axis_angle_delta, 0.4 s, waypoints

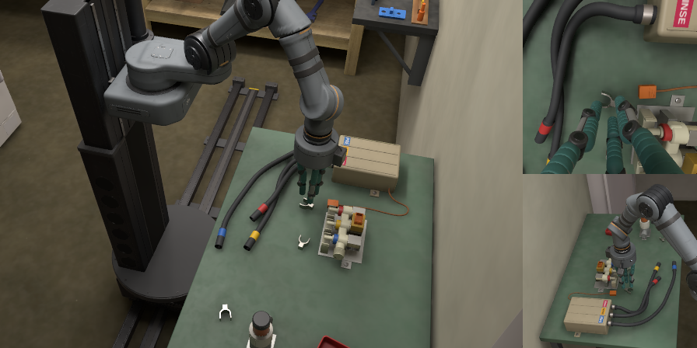R 525 -166 54, 0 1 -100, 70 72 0, 24. Camera 599 -1027 1035, -16 66 -73, 97 24 2

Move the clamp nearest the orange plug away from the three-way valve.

position: 0.0 -0.3 -3.7; rotation: -0.32 -0.10 -0.94 1.6
